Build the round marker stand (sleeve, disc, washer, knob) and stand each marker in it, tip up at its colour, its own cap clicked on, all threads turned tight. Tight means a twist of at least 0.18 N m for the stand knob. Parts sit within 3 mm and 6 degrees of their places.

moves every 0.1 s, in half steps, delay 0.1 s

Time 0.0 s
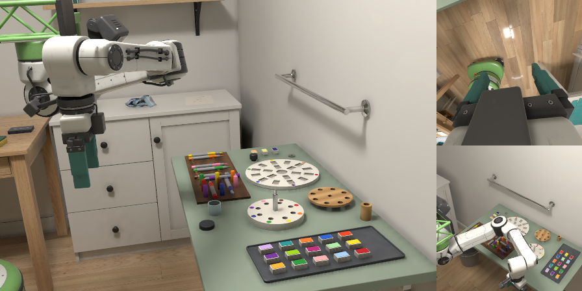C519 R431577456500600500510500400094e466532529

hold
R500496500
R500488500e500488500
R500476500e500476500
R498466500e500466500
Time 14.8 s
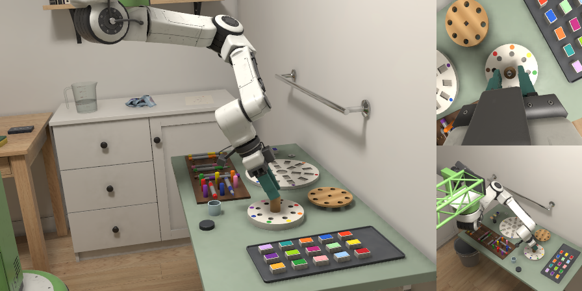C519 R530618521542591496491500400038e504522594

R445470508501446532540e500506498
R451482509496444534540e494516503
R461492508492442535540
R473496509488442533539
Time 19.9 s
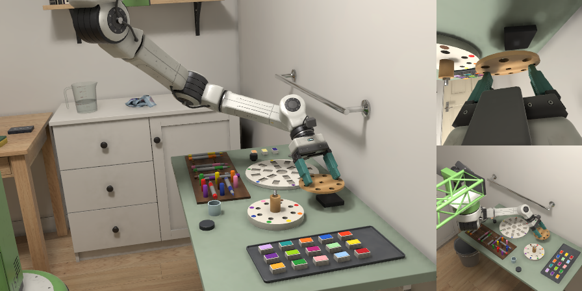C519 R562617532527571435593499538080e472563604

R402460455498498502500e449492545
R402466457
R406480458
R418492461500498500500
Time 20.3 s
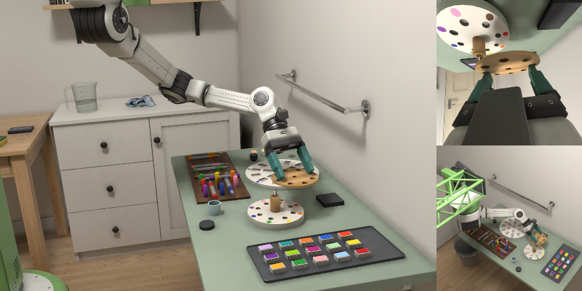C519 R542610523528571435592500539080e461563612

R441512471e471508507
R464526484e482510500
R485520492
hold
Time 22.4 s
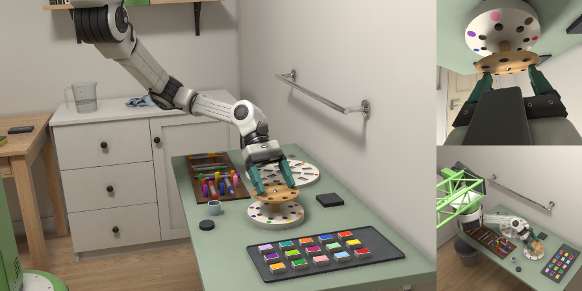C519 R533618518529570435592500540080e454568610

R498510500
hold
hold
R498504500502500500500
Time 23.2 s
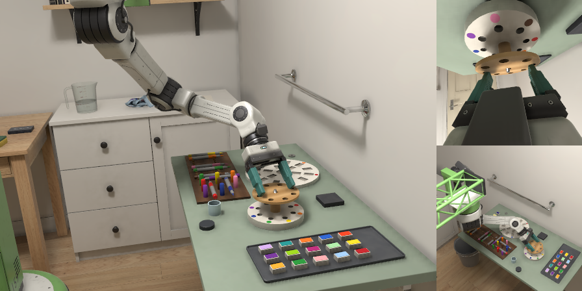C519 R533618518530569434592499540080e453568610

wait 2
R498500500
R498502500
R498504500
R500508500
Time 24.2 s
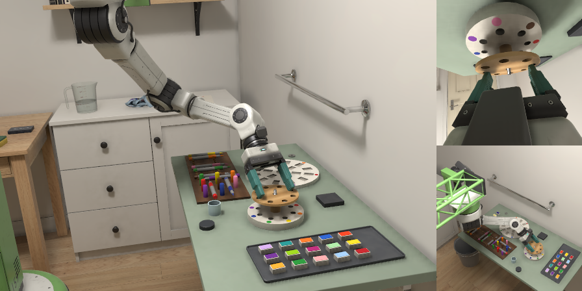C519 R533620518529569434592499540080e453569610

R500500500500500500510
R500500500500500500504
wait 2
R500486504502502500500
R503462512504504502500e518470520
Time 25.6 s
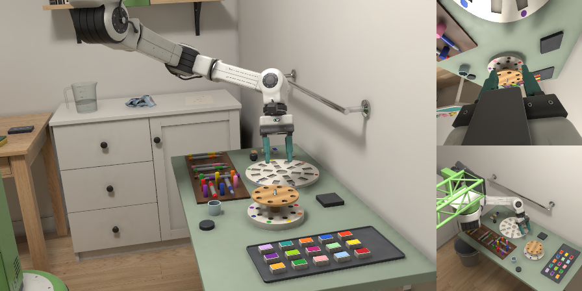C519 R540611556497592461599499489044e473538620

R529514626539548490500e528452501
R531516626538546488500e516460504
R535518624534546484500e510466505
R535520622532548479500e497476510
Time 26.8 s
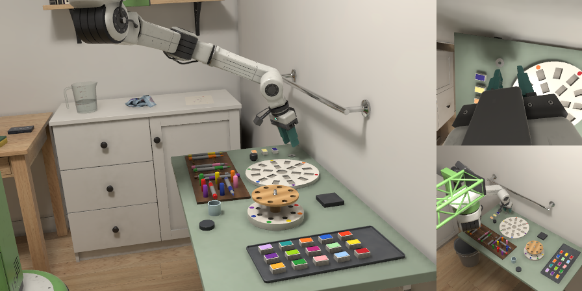C519 R561625633537591518542501409035e466535625

R511528525503512488500
R505514509
hold
hold
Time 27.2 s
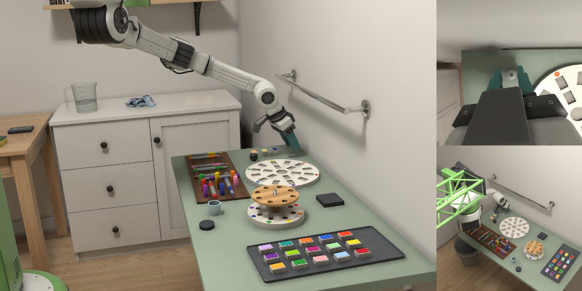C519 R563630638544588517535500406035e465539624

hold
hold
R498500498
hold
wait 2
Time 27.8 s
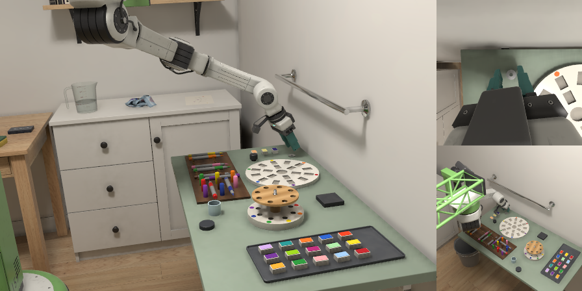C519 R563630638544588517535500406035e464539624

R502512498
R504526498
R504532498
R500528500
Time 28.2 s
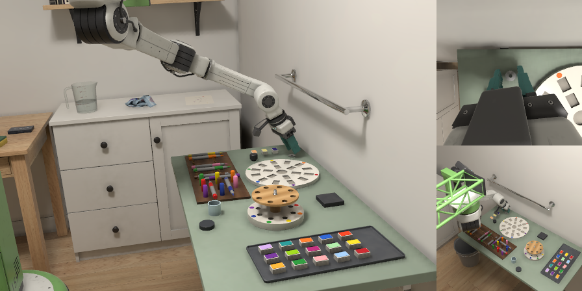C519 R564634638544588516535500406035e466543622

R500516502
hold
hold
R498500498500500500465
hold
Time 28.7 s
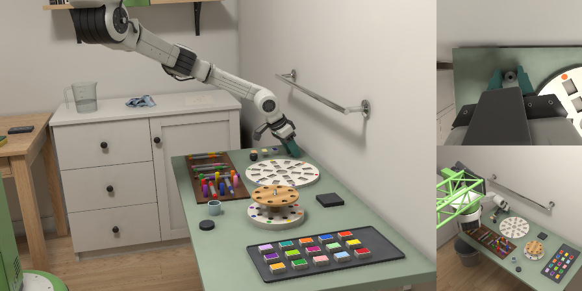C519 R564637638544588516535500406035e466544621

R500498500
hold
hold
hold
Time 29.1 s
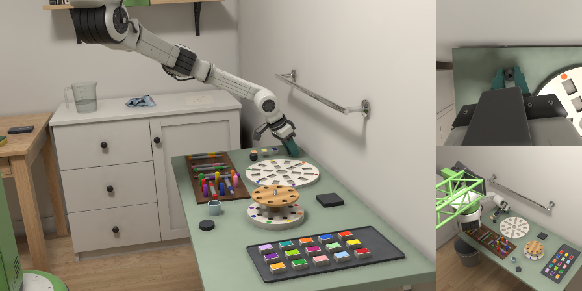C519 R564637638544588516535500406023e466544621

hold
hold
R497476490500506500500
R495454473500514500500e483466524
R486448442500528500500e475464529
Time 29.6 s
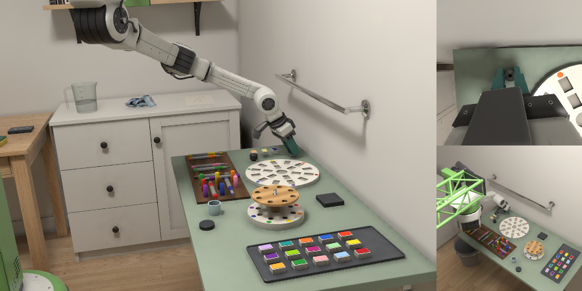C519 R563632635545588515531500405023e464541624

R478458407500544500500e465472528
R472464386500556500500e467482523
R471468380498560502500e474486515
R469470378498560502500e483490510
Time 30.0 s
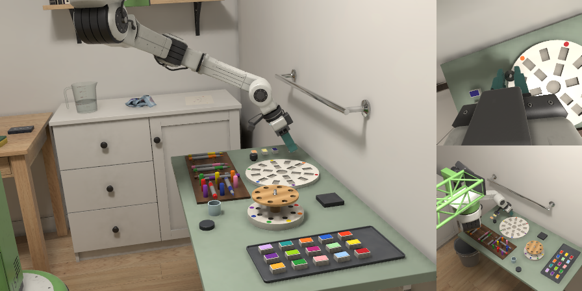C519 R558624613547588497493500400023e458535629

R469474376500560500500e489494507
R469476376500562500500e498498502
R467476378498562500500e506496499
R465478378498562500500
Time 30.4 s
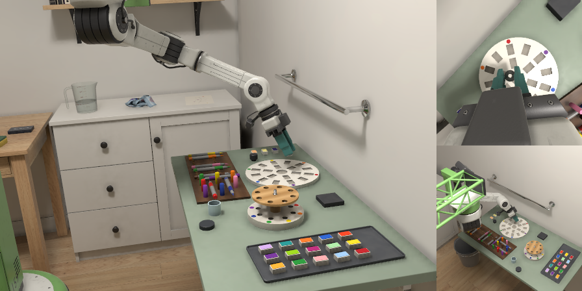C519 R551618587541588477450500413023e457534629

R467480378500560500500
R467480376500560500500
R465482380500562500500e542500480
R463484379500562502500e551502473
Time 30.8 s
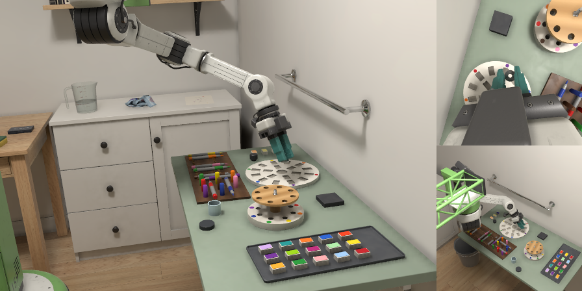C519 R544614560527588461417501444023e464535626

R462484381500560502500e556504468
R462488381498560500500e561506460
R464490384498560500500e565506453
R465496392500556500500e564510449
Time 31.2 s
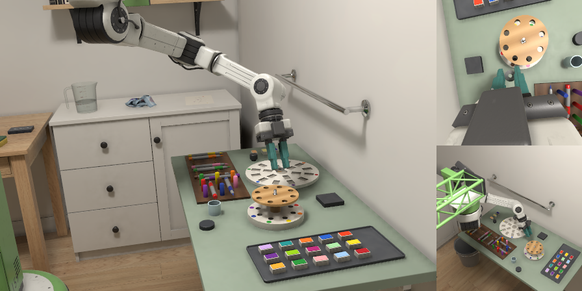C519 R536611534506588453401500487023e477535618

R470502406500548500500e558512448
R477512431500536500500
R487520456500524500500
R492516479
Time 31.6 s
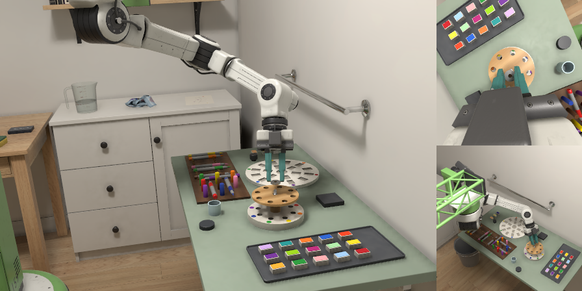C519 R532614519493588454401500516023e487539608

hold
R500500500500500500500
hold
hold
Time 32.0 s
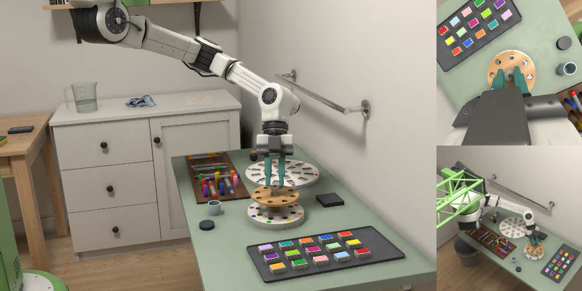C519 R531615518492588454401500517023e487539608

hold
hold
hold
R500498502
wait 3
R500504500498500502500
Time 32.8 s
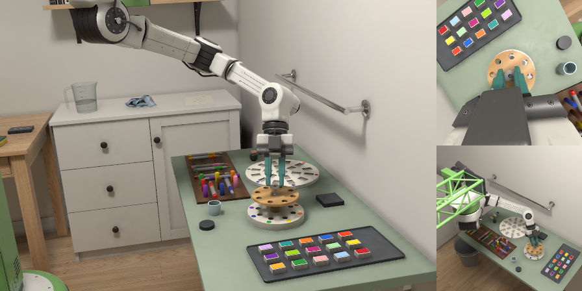C519 R531615518492588454401500517023e487539608

R500510500
R500514500498500502500
R500512500
R500508500
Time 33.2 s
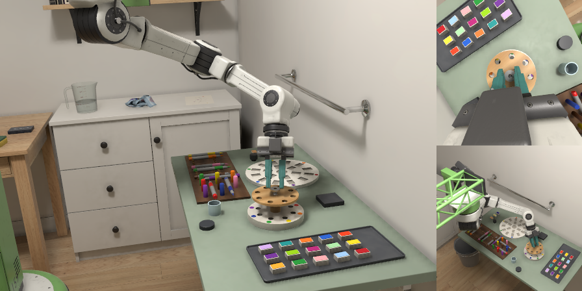C519 R531616518491587452401499517023e486542607

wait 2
R500500500
R498492500
hold
R500494500
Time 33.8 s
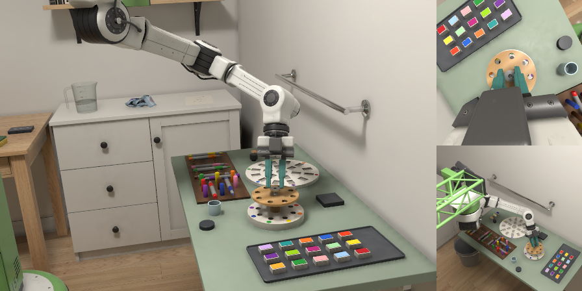C519 R531615518491588452401499517023e486541608

hold
hold
R500502500
R500506500
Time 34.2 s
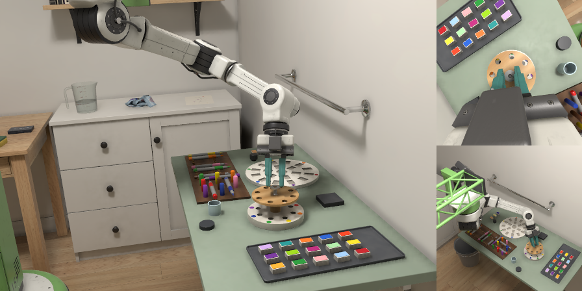C519 R531615518491588453401499517023e486541608

R500510500
R500510500
R498508500
R498504498
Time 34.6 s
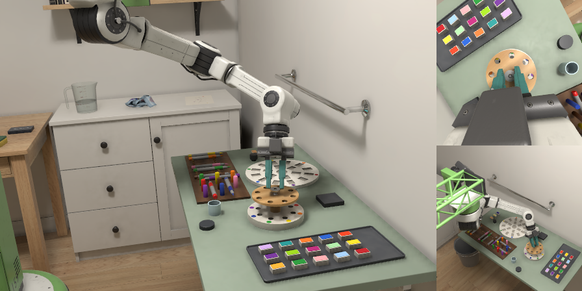C519 R531617518491588453401499517023e486542607

hold
hold
R500508498e502498498
R500516498500500500512
hold
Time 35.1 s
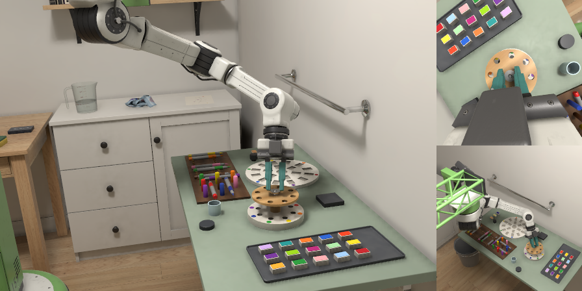C519 R532619518491588453401499517023e487542607

R498504498
hold
hold
R500500502
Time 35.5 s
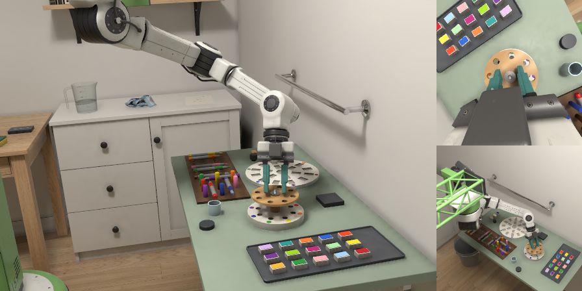C519 R531620518491588453401499517035e487543606

R500496502
R501478510500494500500
R501462524502484498500
R502468555508464499500
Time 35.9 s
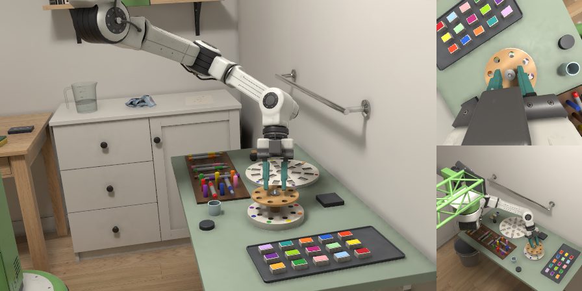C519 R531616521494588453401499511035e485540610

R501482583512444501503e458454558
R501492599512436501500e449454559
R501498601512434503500e450458551
R499502600512432505500
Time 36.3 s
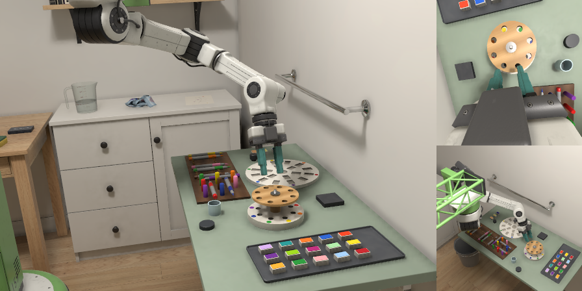C519 R532613540512592463406499467038e475531621

R499504600512434505500
R499506602511434507500
R497508602511432509500e463480524
R497508602509432511500e468480521
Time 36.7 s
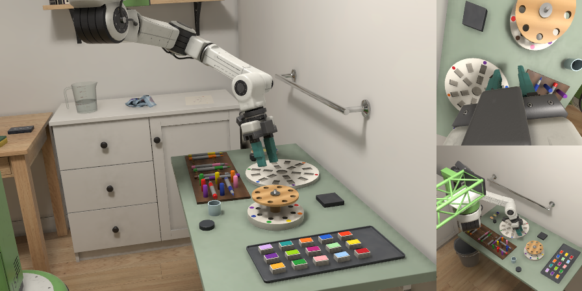C519 R531615562523595479434500425038e465526628

R495508602509434511500
R493510602507434513500
R493510602505434513500
R493512600503434512500e475500509
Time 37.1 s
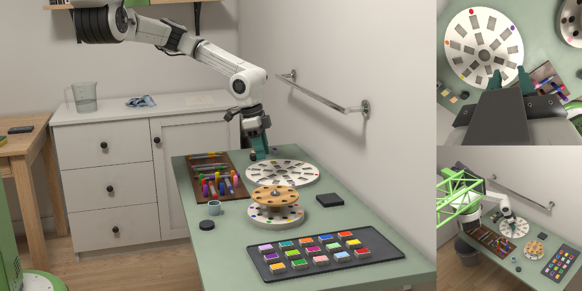C519 R530617585520598495478499402038e457525632

R493512598503434512500e479500508
R492514598501434512500e479506506
R492516598499434512500e481512504
R492518598497434512500e488516501
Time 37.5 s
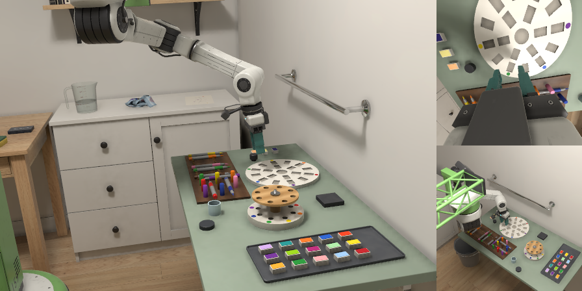C519 R528620606511599503528500404038e452526633

R492520594495434512500e490518499
R492522590495436512500
R491524582495444510500
R496528560495458506500
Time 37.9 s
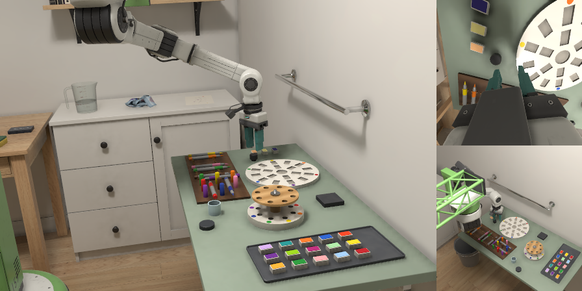C519 R526625626501600501568500427038e451531632

R496532538498472504500
R498520518
R499506506500496500500
R500498502500500498500
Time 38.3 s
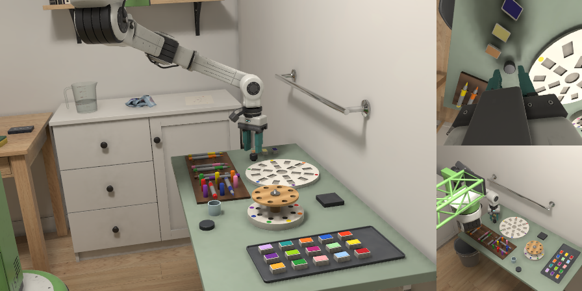C519 R525629631499600500577500437038e451535631

hold
R500502498
R502518498
R504534498
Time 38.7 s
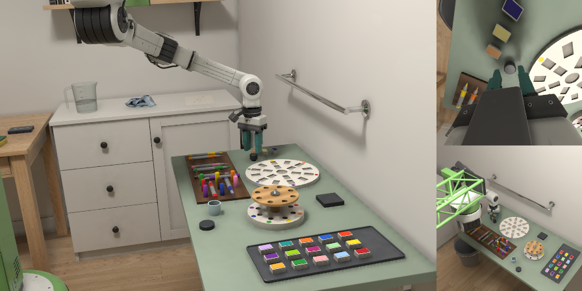C519 R526631631500600500577500436038e451536631

R502538498e513518489
R500534500
R500520500
hold
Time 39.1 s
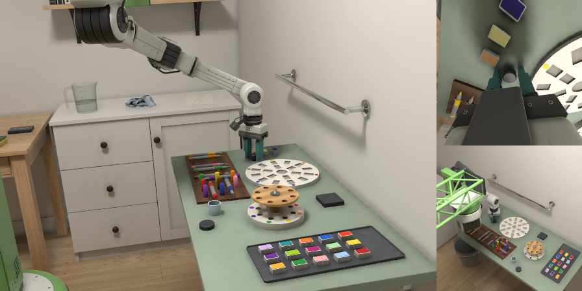C519 R526638631500600500577500436038e453539629

hold
R500500500500500500462
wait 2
R500498500
hold
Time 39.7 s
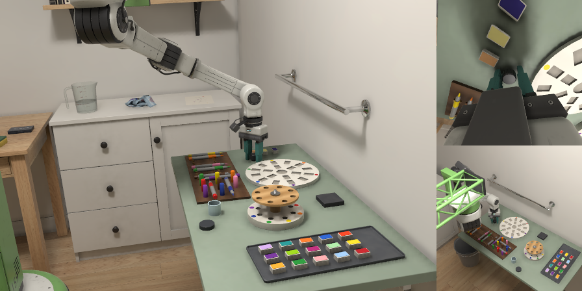C519 R526638631500600500577500436027e453540629

hold
hold
hold
R501476492
R500456480500498500500
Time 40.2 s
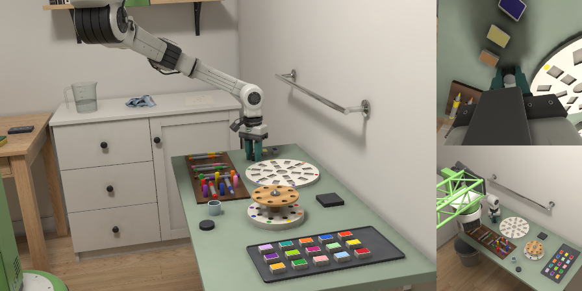C519 R526636630500600500577500436027e453539629

R501450450500494500500
R503458418500488500500e509472507
R503464398500486500500e518474502
R504466392500486500500e526480497
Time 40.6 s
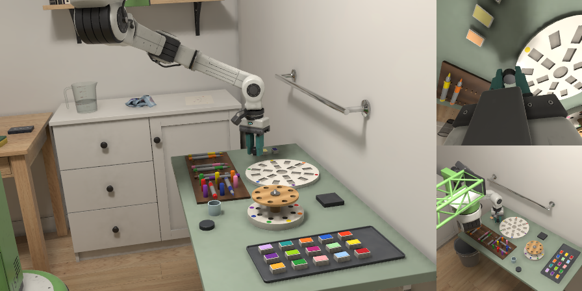C519 R527627615501600501582500442027e454532631

R504470390498486500500e529488493
R504472388498484502500e538492488
R504474388500484502500
R504478388500484500500
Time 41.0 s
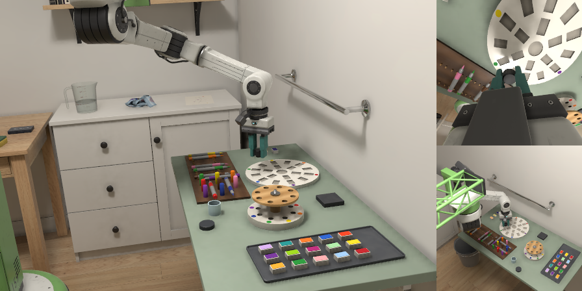C519 R528621591500600500588500452027e462530629

R504480388500484500500e551504473
R506478388498486500500e556504468
R506480388498486500500e558506462
R504482388500484500500e561510456
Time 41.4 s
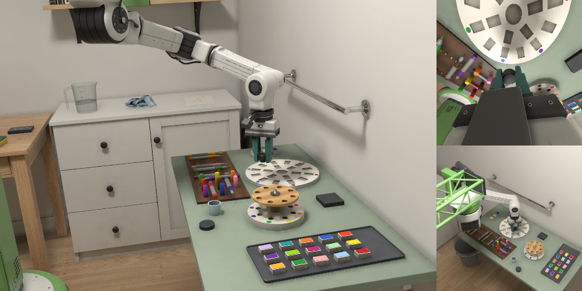C519 R529616566500600500592500462027e474531622

R504484388500484500500e564512449
R504486388500484500500e562514444
R504488386500484500500e563516436
R504490388500486500500e562514432
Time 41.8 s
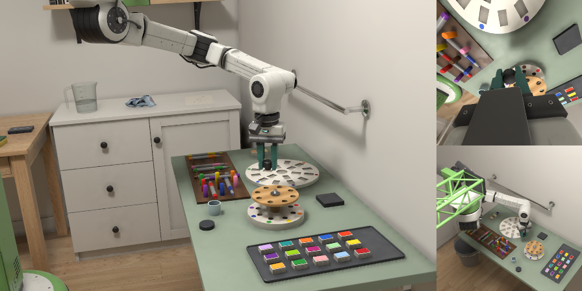C519 R530613542500600500596500473027e488534609

R503494398498486500500e551518433
R501502412498488500500e543516436
R503514436500492500500e529516451
R502522460500494500500
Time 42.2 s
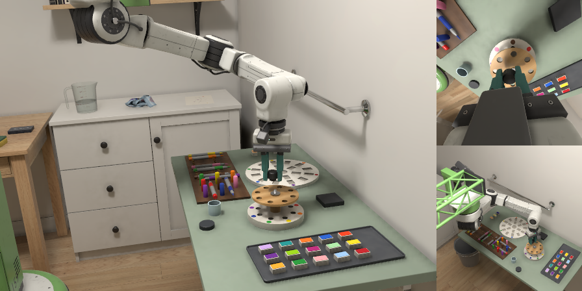C519 R531614523500600500598500482027e498538596

R500516480
hold
hold
hold
R502502502
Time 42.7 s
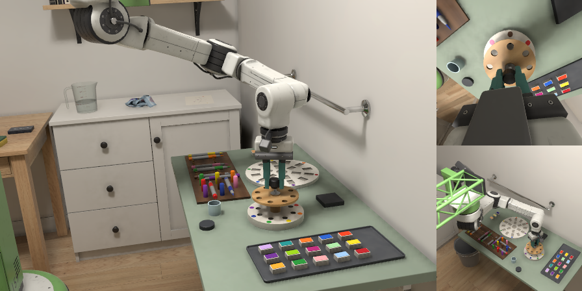C519 R531616520500600500599500483027e498540594

R502508504502500498500
R502514504
R500514500
R500510500
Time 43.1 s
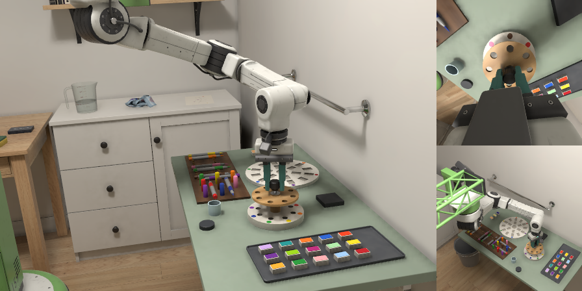C519 R532618521501600501599499483027e498541594

hold
hold
R498502502502546500500
R498502502502592500500e514472498
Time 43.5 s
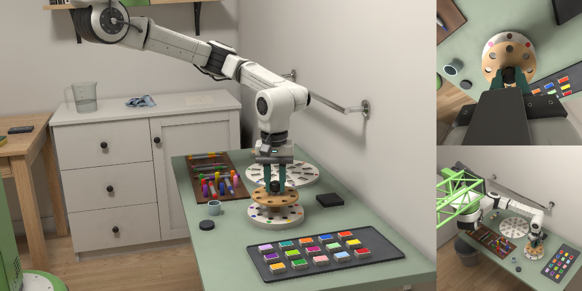C519 R532619521501600501596499471027e498540593

R500502502502608500500
R500502502502610500500e515468496
R500502502502610500500
R498502502502610500500e513472495
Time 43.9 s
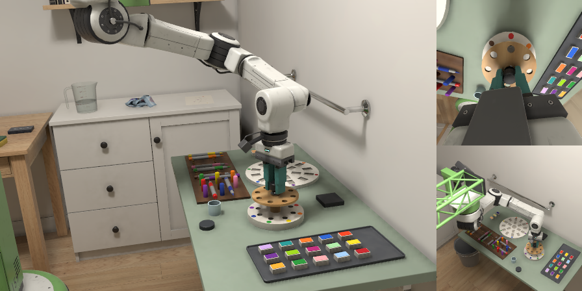C519 R532619520501600500545499411027e501534593

R498502502502610500500
R498502502502610500500e513474493
R498502502502612498500
R498502502502612498500e511474493
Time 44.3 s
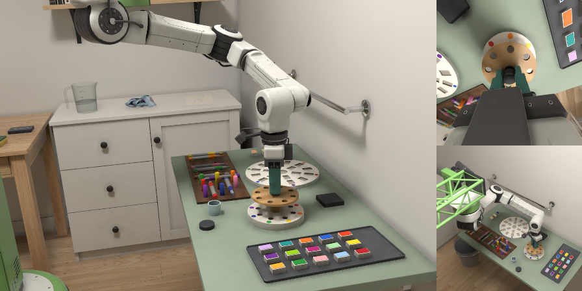C519 R532619520501600499466499406027e503529592

R498502502502610498500
R498502502502610498500
R498502502502610498500e509482491
R498502502502610498500
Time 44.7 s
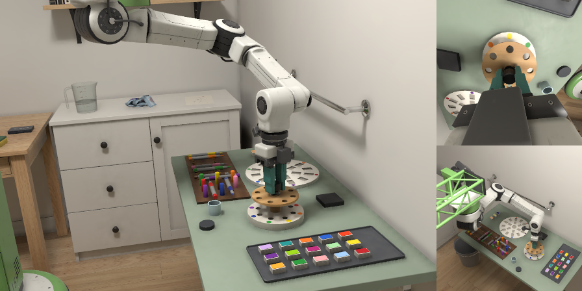C519 R532619520500600498408499460027e505525591

R498502502502612498500e509480491
R498502502502612498500
R498502502502610498500e507486493
R498502502500610498500e507484493
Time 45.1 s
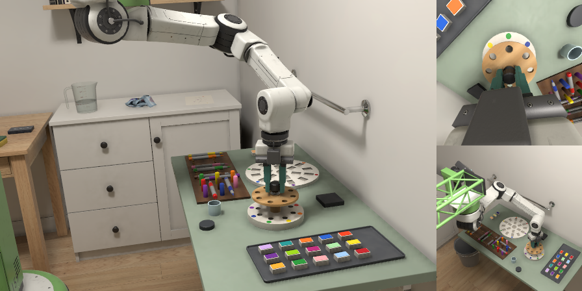C519 R532619520499600499408500540027e507521589

R498502502500610498500
R498502502500610498500e505488494
R498502502500612498500
R498502502500612500500e505488494
